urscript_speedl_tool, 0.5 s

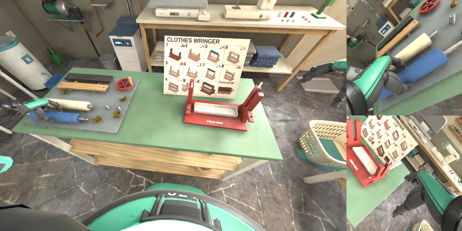R 479 294 303, -1 100 0, -26 0 97, 96, tips 15 -12 123, 21 106 124, 4 106 125, -13 107 122, -28 104 102. L -603 508 361, 0 100 0, -12 0 -99, 41, tips 15 -19 124, 23 -76 125, 6 -76 125, -10 -40 62, -21 -40 56. Base. Head 6 50. Camera 546, -1 82 58, 100 1 0

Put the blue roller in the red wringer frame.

speedl(in_tool([0.000, 0.000, 0.000, 0.00, 0.00, 0.00]), a=5) # right
rq_move(0) # right
set_thumb([0.000, 0.000, 0.000]) # right
set_index([0.000, 0.000, 0.000]) # right
set_middle([0.000, 0.000, 0.000]) # right
set_ring([0.000, 0.000, 0.000]) # right
set_little([0.000, 0.000, 0.000]) # right
speedl(in_tool([0.031, -0.013, -0.085, 0.00, 0.00, 0.00]), a=5) # left
rq_move(184) # left
set_thumb([0.000, 0.000, 0.000]) # left
set_index([0.000, 0.000, 0.000]) # left
set_middle([0.000, 0.000, 0.000]) # left
set_ring([0.000, -0.002, -0.008]) # left
set_little([-0.001, 0.000, -0.006]) # left
set_base([0.000, 0.000, 0.000])
set_head([0.00, 0.00])
